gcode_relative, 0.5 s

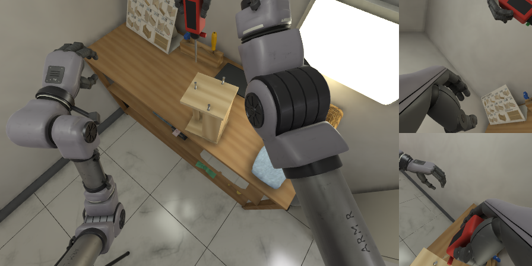R 653 15 1350, -10 4 -99, 40 91 0, 35, tips 16 21 124, 23 71 125, 5 71 125, -13 71 122, -36 83 110. L 580 293 1242, 74 4 -67, -67 9 -74, 36, tips 15 -21 124, 23 -72 125, 5 -73 125, -13 -72 122, -34 -74 110. Base. Head 0 66. Camera 219 0 1604, 41 0 -91, 0 -100 0

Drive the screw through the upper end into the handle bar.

T1 G91 G1 X-0.4 Y-0.1 Z-41.5 A0.0 B0.0 C0.0 S20.6
T2 G91 G1 X-0.3 Y0.0 Z-41.4 A0.0 B0.0 C0.0 S36.4
